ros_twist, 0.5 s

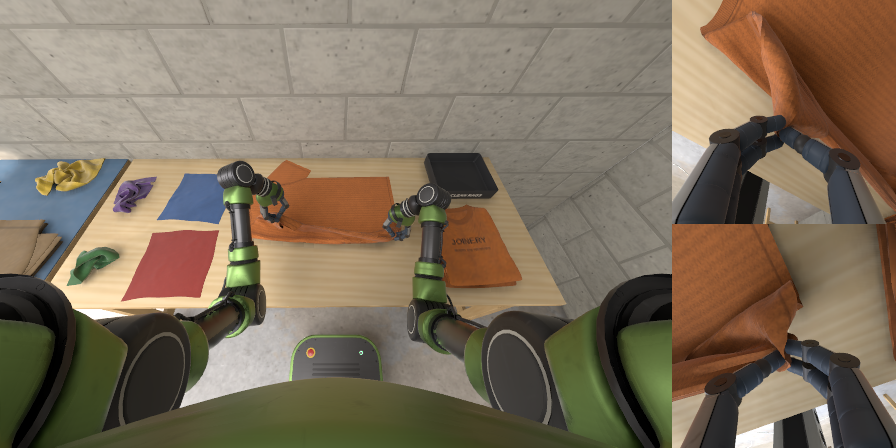R 521 -225 81, -12 0 -99, -37 -93 5, 0, tips 0 -7 142, 12 7 144, -12 8 145. L 558 214 152, -9 0 -100, 54 -84 -4, 0, tips 0 4 141, 12 -7 144, -12 -6 144. Base. Head 0 58. Camera 103 0 832, 53 0 -85, 0 -100 0

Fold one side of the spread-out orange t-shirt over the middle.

right_twist: {linear: {x: -0.057, y: 0.003, z: 0.006}, angular: {x: 0.00, y: -0.18, z: 0.00}}
right_gripper: {position: 0.000}
right_thumb: {thumb_x: 0.000, thumb_y: 0.000, thumb_z: 0.000}
right_index: {index_x: 0.000, index_y: 0.000, index_z: 0.000}
right_middle: {middle_x: 0.000, middle_y: 0.000, middle_z: 0.000}
left_twist: {linear: {x: -0.131, y: -0.003, z: 0.019}, angular: {x: 0.00, y: -0.14, z: 0.00}}
left_gripper: {position: 0.000}
left_thumb: {thumb_x: 0.000, thumb_y: 0.000, thumb_z: 0.000}
left_index: {index_x: 0.000, index_y: 0.000, index_z: 0.000}
left_middle: {middle_x: 0.000, middle_y: 0.000, middle_z: 0.000}
cmd_vel: {linear: {x: 0.000, y: 0.000}, angular: {z: 0.000}}
head: {pan: 0.00, tilt: 0.00}
